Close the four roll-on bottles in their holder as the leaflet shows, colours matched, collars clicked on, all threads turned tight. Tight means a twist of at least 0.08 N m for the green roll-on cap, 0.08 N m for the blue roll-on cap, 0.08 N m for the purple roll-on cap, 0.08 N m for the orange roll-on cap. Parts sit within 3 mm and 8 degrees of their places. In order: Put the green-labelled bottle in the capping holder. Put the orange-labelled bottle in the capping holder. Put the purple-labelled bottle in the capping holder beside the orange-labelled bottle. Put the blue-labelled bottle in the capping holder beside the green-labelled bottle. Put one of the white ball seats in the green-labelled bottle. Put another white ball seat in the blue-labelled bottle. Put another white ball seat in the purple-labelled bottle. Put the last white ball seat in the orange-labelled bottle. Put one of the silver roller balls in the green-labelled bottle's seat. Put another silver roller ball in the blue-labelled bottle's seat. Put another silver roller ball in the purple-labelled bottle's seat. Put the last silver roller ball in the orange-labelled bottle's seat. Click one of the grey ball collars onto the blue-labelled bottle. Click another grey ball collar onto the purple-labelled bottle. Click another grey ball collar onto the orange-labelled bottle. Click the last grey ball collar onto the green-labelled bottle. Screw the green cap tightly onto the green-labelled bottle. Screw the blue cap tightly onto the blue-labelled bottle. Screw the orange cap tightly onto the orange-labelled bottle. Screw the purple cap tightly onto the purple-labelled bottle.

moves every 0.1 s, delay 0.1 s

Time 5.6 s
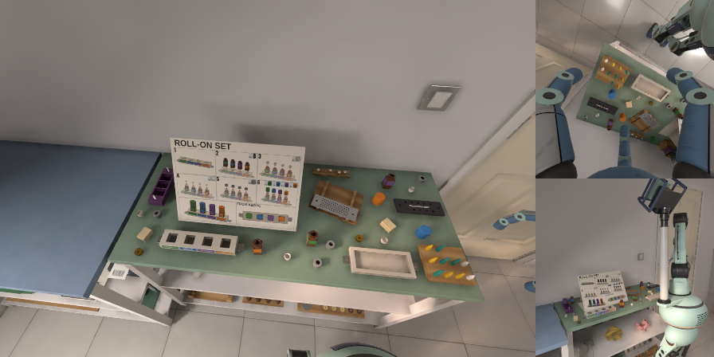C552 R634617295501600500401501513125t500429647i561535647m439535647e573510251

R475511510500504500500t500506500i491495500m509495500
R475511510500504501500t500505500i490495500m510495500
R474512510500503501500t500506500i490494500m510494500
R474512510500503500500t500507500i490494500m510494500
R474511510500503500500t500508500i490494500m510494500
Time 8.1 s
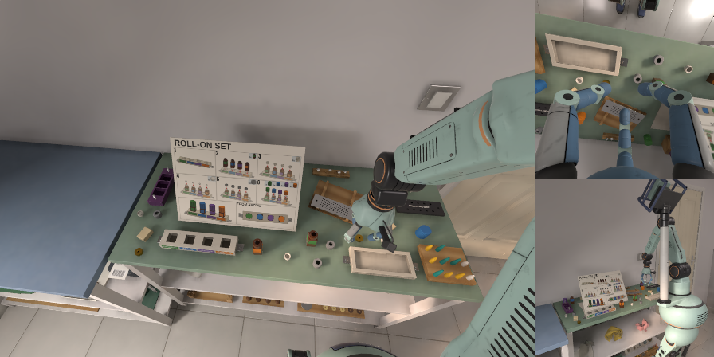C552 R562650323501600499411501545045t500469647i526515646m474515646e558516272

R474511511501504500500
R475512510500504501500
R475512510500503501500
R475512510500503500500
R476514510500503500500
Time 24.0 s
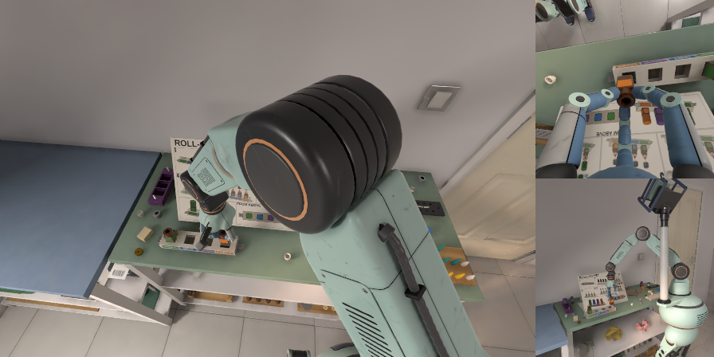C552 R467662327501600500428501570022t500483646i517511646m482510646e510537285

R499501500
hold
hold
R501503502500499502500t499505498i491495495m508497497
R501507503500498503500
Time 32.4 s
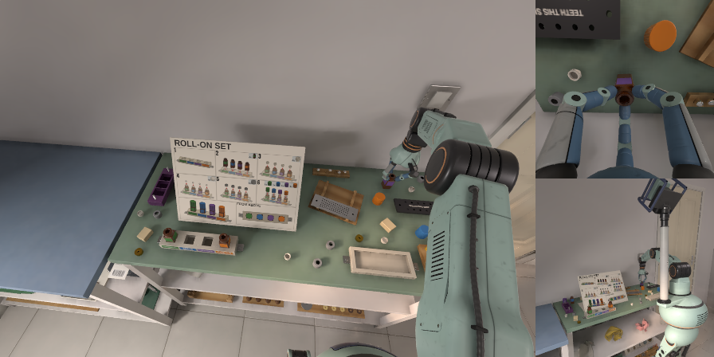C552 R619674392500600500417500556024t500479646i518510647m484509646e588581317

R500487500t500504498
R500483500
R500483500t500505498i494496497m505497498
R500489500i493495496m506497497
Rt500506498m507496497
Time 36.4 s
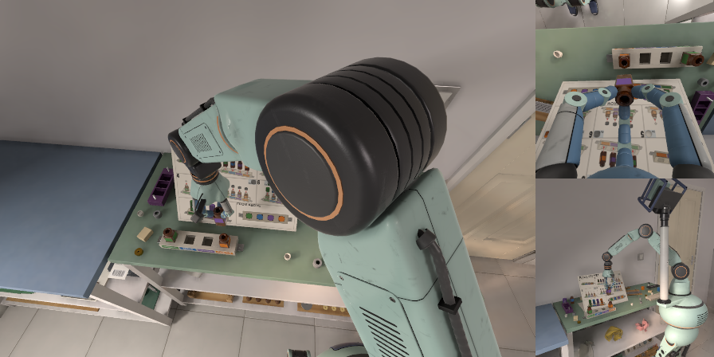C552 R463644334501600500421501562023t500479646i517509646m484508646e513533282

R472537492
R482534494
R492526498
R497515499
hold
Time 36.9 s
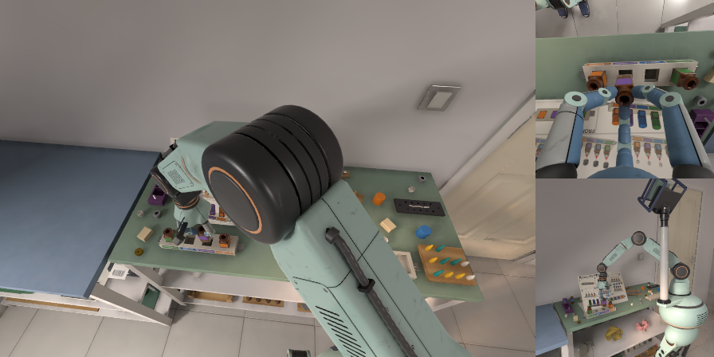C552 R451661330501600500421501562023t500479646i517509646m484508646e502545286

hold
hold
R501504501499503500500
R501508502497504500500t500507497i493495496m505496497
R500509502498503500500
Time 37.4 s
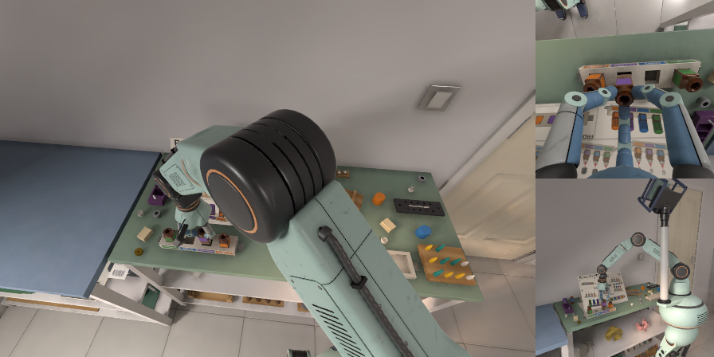C552 R450665330500600499423501564023t500479646i517509646m484508646e501546287

R500509501
R500510499500500500500
R501512499
R500511500
R500508501
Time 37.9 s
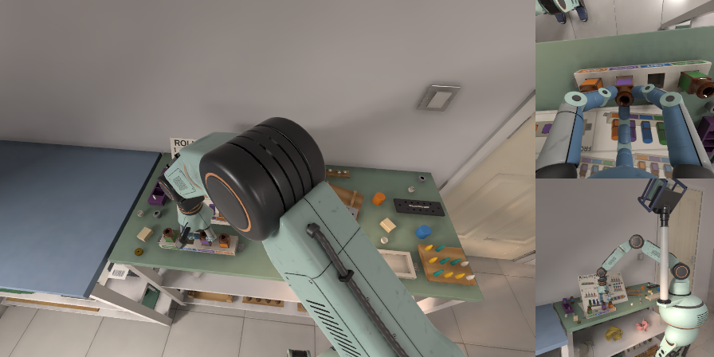C552 R451671330500600497424502565023t500480646i517509646m484508646e500550289

R500504500
hold
hold
R500500500t500504499i496497499m503498499
Rt500499500i499500500m501500500
Rt500498500i502501500m498501500
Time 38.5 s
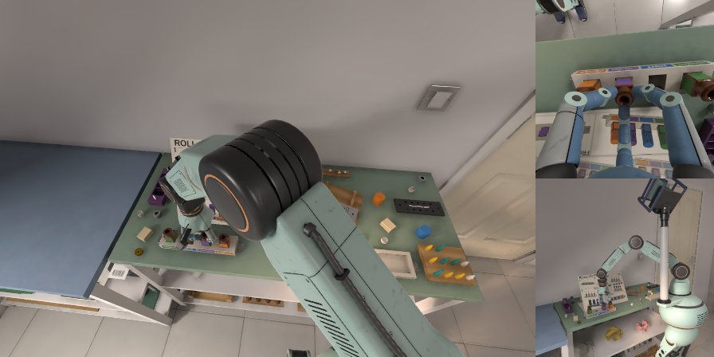C552 R451672330500600497424502565023t500479646i517509646m484508646e499551290

Rt500496500i504502500m496502500
Rt500491500i508505500m490506500
Rt500491500
Rt500495500
hold
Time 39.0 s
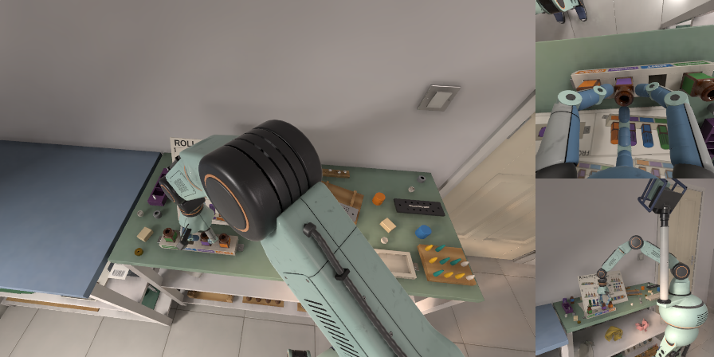C552 R451672330500600497424502565040t500471647i524513647m476513646e499551290

Ri501501500m499501500
hold
hold
R500490500
R500480500
R500477500
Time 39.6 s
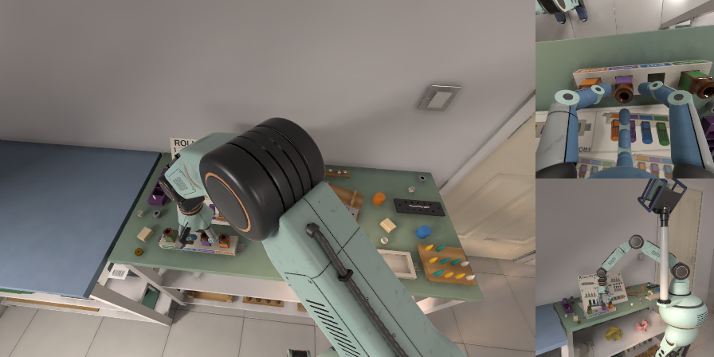C552 R451669330500600497424502565045t500470647i526515647m473515647e500550289

R500480500
R500488500
R500496500
hold
hold
B500501500
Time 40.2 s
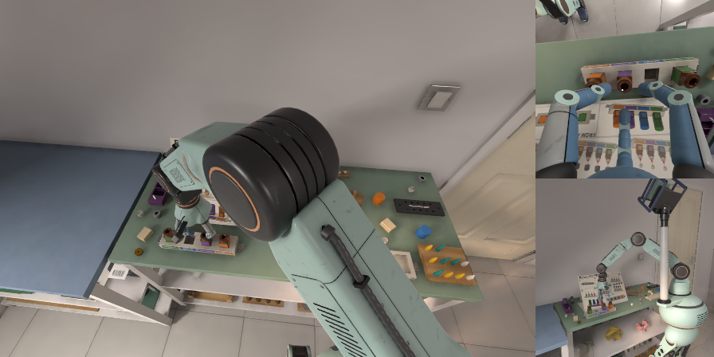C552 R451662330500600497424502565045t500470647i526515647m473515647e502545287

B500503500
B500507500
B500511500
B500514500
B500518500
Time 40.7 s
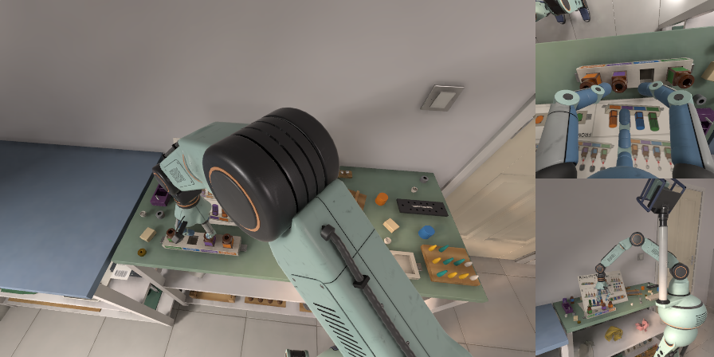C552 R450662330500600497424502565045t500470647i526515647m473515647e502546287

B500521500
B500524500
B501526500
B501529500
B500531500
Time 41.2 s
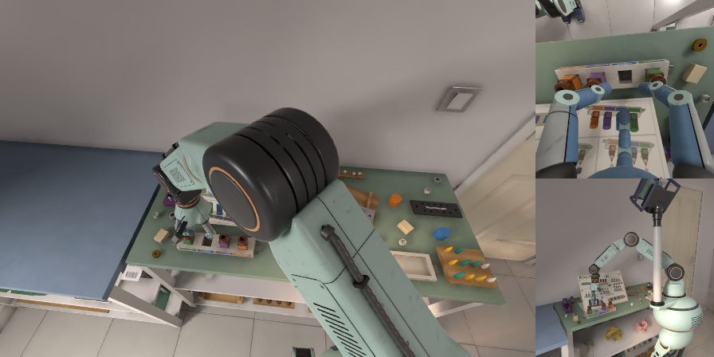C552 R451662330500600497424502565045t500470647i526515647m473515647e502546287

B500534500
B500535500
B500536500
B501537500
B501537501
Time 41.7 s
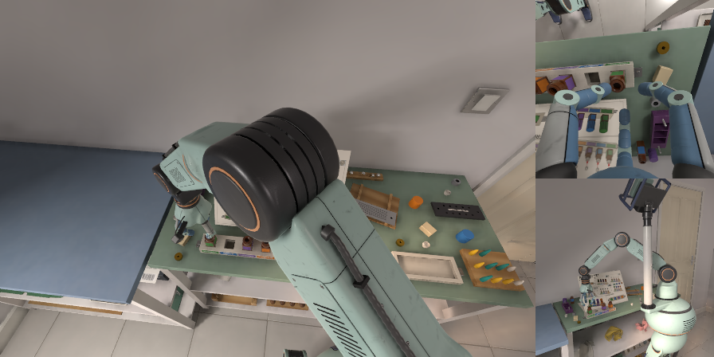C552 R451662330500600497424502565045t500470647i526515647m473515647e504546287

B500539501
B500538500
B500538500
B501537500
B501536500
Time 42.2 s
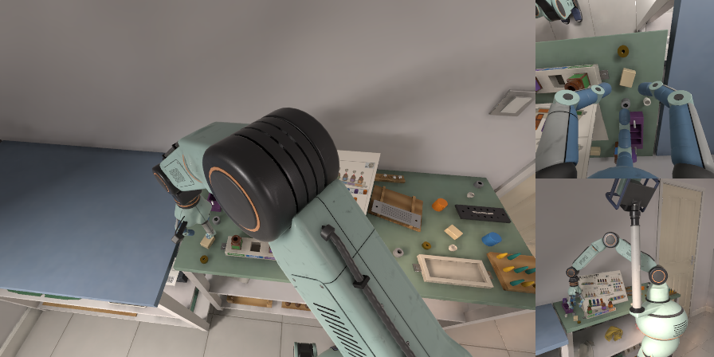C552 R451662330500600497424502565045t500470647i526515647m473515647e504546287

B500534500
B500533500
B500530500
B500528500
B501525500
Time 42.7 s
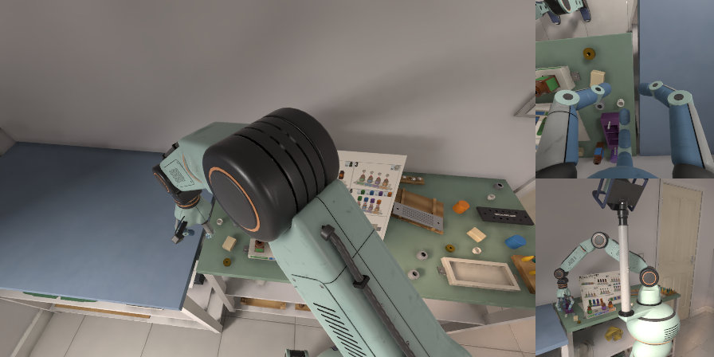C552 R451662330500600497424502565045t500470647i526515647m473515647e504546287

B501523500
B500519500
B500516500
B500512500
B500509500
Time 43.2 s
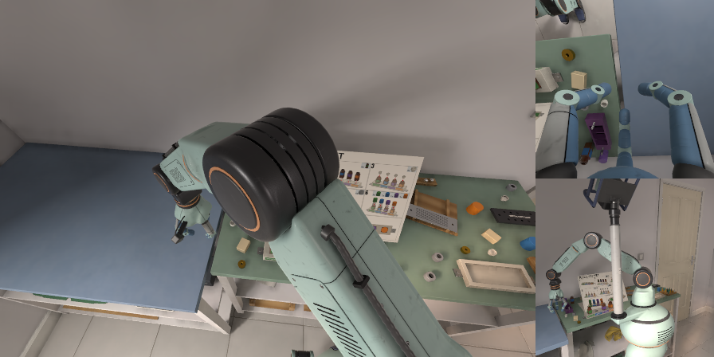C552 R451662330500600497424502565045t500470647i526515647m473515647e503546287

B500506500
hold
hold
hold
hold
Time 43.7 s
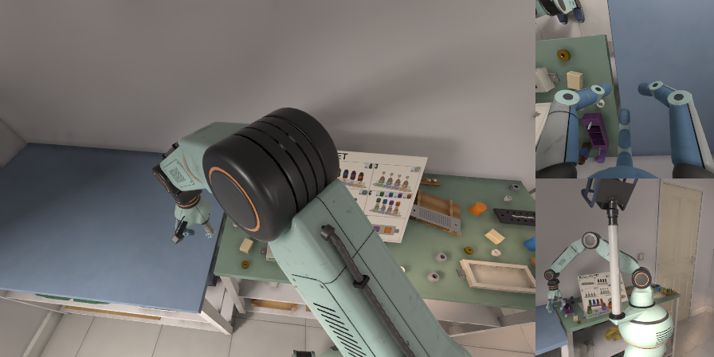C552 R451662330500600497424502565045t500470647i526515647m473515647e502546287

hold
R500498501
R504490506
R509482513
R517487527
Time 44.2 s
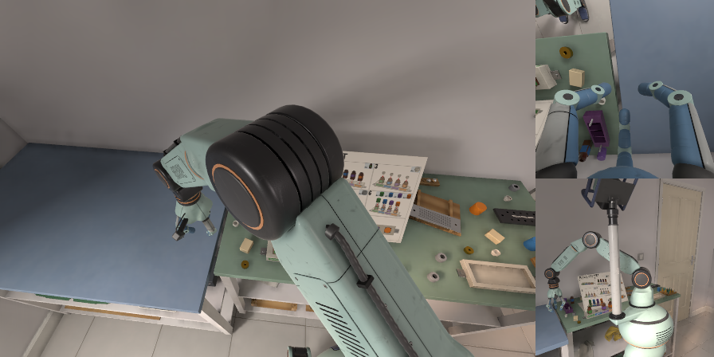C552 R452659332500600497424502565045t500470647i526515647m473515647e503545287

R524497539500499500500
R528505544501498500500
R528507544
R529508544501499500500
R529508543501498500500
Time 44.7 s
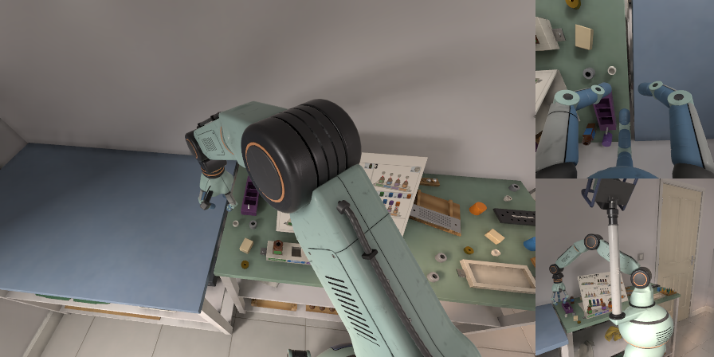C552 R465659354500600498423501563045t500470647i526515647m473515647e510549296

R529507544
R529506544501499500500
R529504544502498500500
R530502543
R530501542501499500500
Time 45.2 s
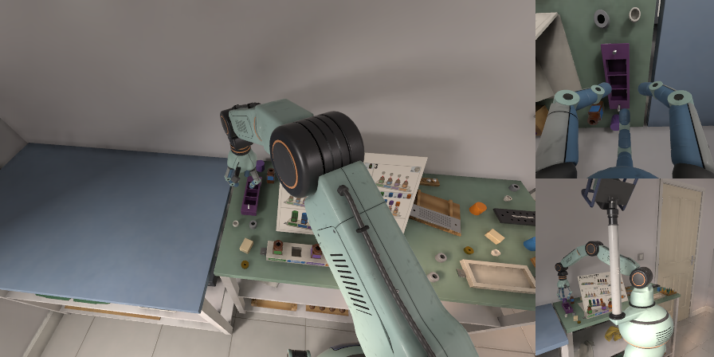C552 R482662378500600499421500561045t500470647i526515647m473515647e517561308

R531501542501499500500
R532500540501498500500
R532500534
R526507520502499500500
R515514506
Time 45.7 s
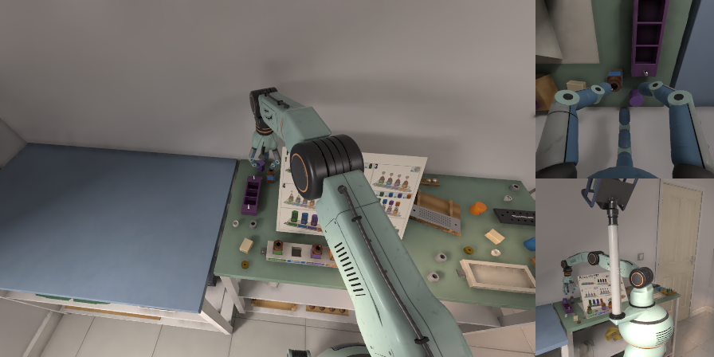C552 R499663399500600500419500559045t500470647i526515647m473515647e526579318

R506510500
R501505499
hold
R500500500
R500501500
R502508498
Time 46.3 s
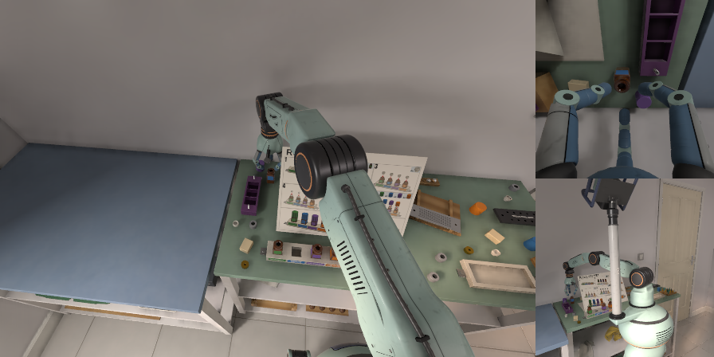C552 R502666399500600501419499559045t500470647i526515647m473515647e528580319

R504515496500501500500
R503518496
R501516498
R500510500
hold
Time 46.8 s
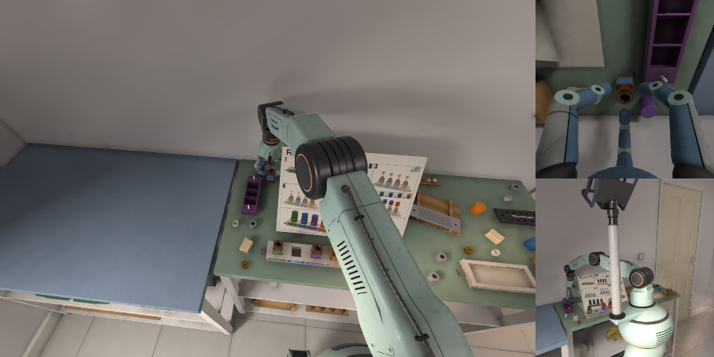C552 R503673398500600501420499559045t500470647i526515647m473515647e528581319

R500500500
Rt500505500i496498500m504498500
hold
Rt500505500i496498500m504498500
Rt500505500i496497500m504498500
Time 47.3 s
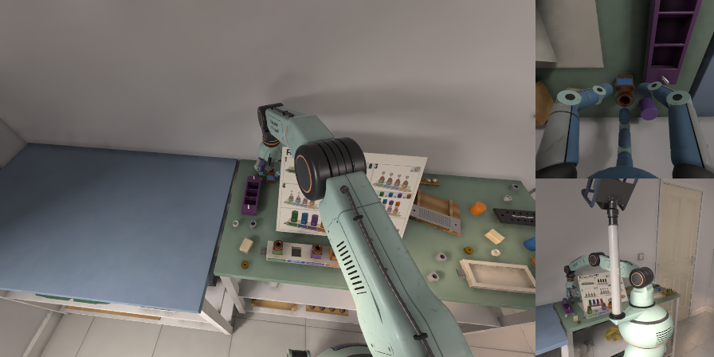C552 R503674398500600501420499559039t500473647i524514647m476514647e528582320

Rt500505500i496497500m504498500
Rt500505500i496497500m504498500
Rt500505500i495498500m504498500
Rt500505500i495498500m504498500
Rt500499500i499500500m504498500
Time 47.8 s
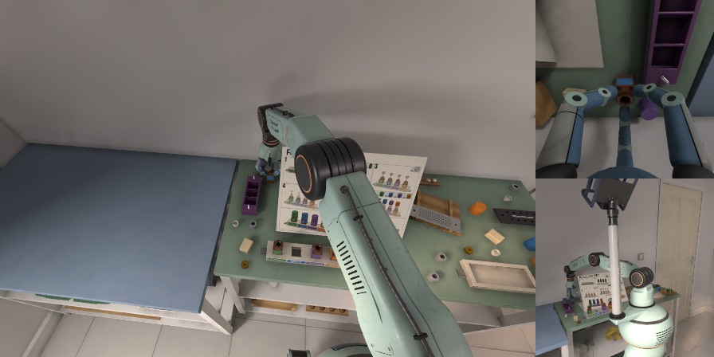C552 R503674398500600501419499559027t500480647i519511647m481511647e528582320

Rt500501499i498499499m501500499
Rt500505498i494496497m504497498
Rt500508497i491495496m507496497
R500499500t500506498i493495497m505497498
R500493500
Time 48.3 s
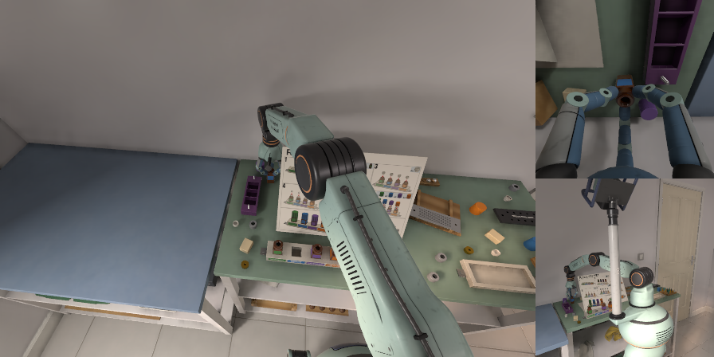C552 R503674398500600501420499559024t500481646i518511647m482510646e528582320

R500487500
R500483500m505496497
R500483500
R500489500t500506498i492495496m506495497
Rt500507497i491495496m507495497
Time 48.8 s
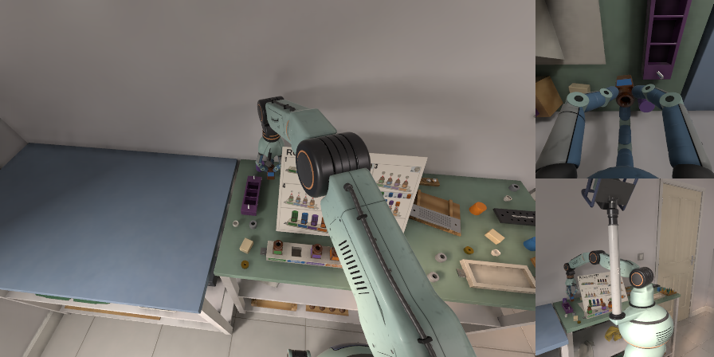C552 R503668398500600501420499559023t500481647i518510647m483510646e528578319

hold
hold
R499486499
R497472498
R490463491
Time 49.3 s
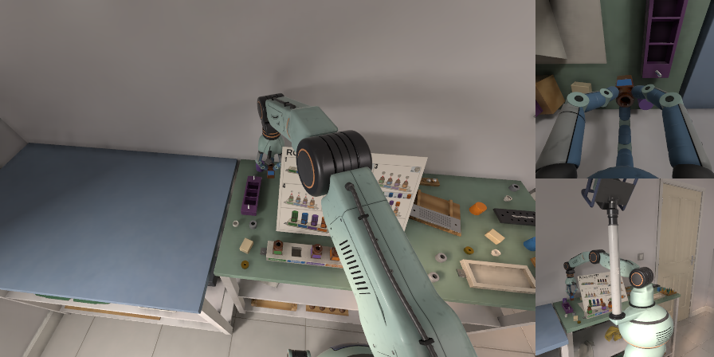C552 R503665398500600501420499559023t500481646i517510647m483510646e528576318

R481462483
R474464477499501500500
R471469473
R475472468500501500500
R482472463500501500500
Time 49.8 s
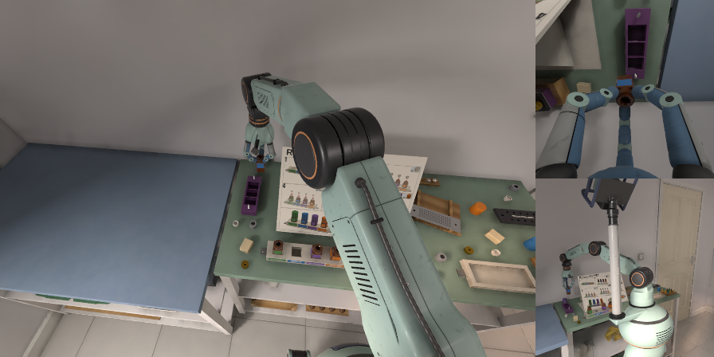C552 R492646388500600501420499560023t500481646i517510647m483510646e524559310

R496474460499502500500
R508476459
R518480457499501500500
R525486457499501500500
R528495459499501500500
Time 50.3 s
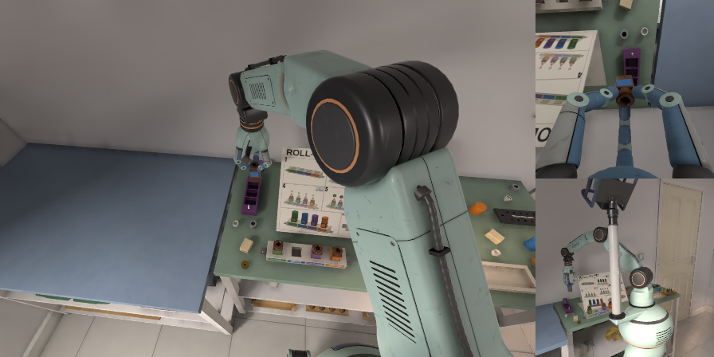C552 R490633369500600502421499562023t500482646i517510647m483510646e528535294

R528505460499502500500
R527514461
R525521462499501499500
R524526464499501499500
R523528465500501500500
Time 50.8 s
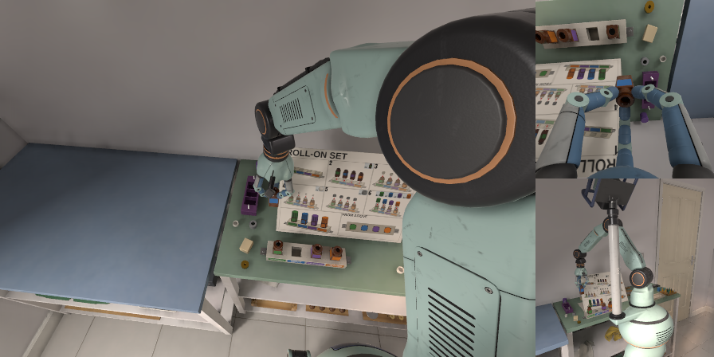C552 R506637344499600501423499564023t500482646i517510647m483510646e536522280

R523529466500501500500
R522530466499502500500
R521530468
R518530472500501499500
R512528480
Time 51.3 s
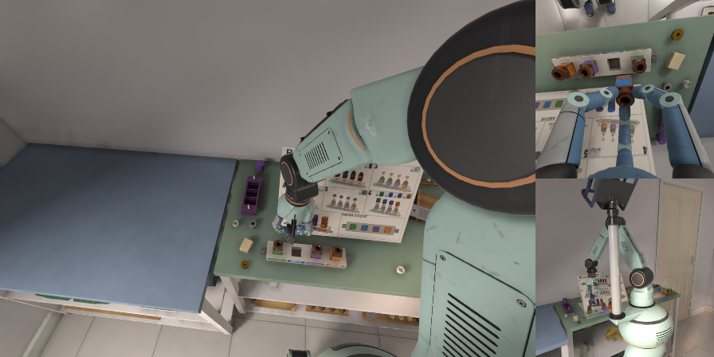C552 R519653326499600501425499566023t500482646i517510647m483510646e540520278

R507524489
R503514496
hold
hold
hold
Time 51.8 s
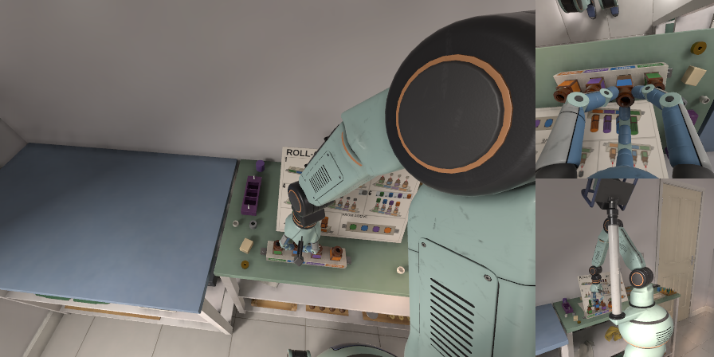C552 R523664320500600501425499566023t500482646i517510647m483510646e538523283

R501503504498500501500
R502507507497500501500
R502508505
R501508502
R500510500
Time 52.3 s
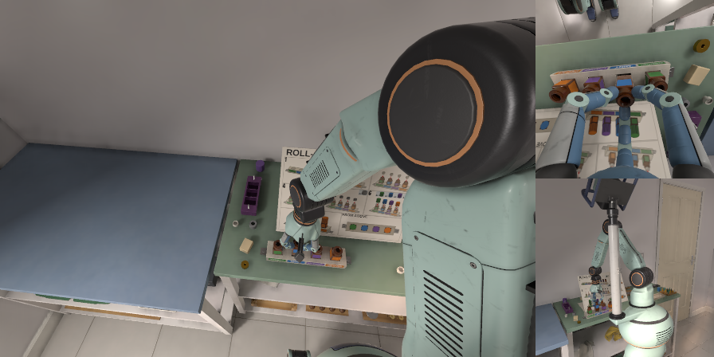C552 R523666322499600498425501566023t500482646i517510647m483510646e538526286

R500511499
R500510500
R500508500
R500505500
hold
